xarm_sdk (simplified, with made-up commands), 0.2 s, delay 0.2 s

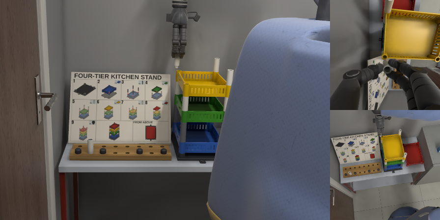R 855 -144 372, -5 3 -100, -91 40 6, 6, tips 0 -14 175, 15 17 177, -15 13 176. Camera -477 666 641, 82 -47 -31, -48 -87 5
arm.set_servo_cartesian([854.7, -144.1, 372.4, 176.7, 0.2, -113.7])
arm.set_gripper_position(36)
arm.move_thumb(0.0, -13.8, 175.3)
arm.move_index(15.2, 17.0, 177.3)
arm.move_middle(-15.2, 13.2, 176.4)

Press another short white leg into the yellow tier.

arm.set_servo_cartesian([853.9, -153.4, 368.6, 176.6, 0.2, -113.7])
arm.set_gripper_position(0)
arm.move_thumb(0.0, 12.7, 160.6)
arm.move_index(15.2, -7.0, 166.4)
arm.move_middle(-15.2, -5.1, 168.0)
